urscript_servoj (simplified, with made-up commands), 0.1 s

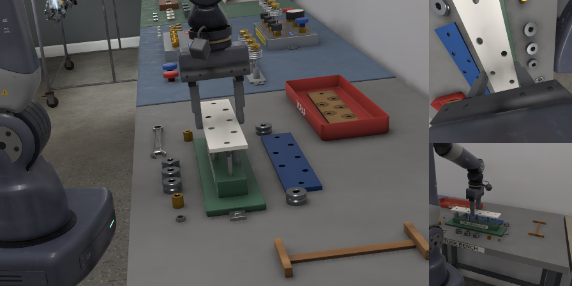R joints -10 11 99 0 69 -95, 404 62 98, 1 0 -100, -96 -27 -1, 58. Torso joints 399. Base. Camera 620 -1034 454, -19 92 -34, 98 17 -9
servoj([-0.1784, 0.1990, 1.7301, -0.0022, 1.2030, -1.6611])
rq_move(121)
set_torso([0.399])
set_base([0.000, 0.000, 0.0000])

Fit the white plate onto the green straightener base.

servoj([-0.1800, 0.2024, 1.7393, -0.0023, 1.1904, -1.6595])
rq_move(144)
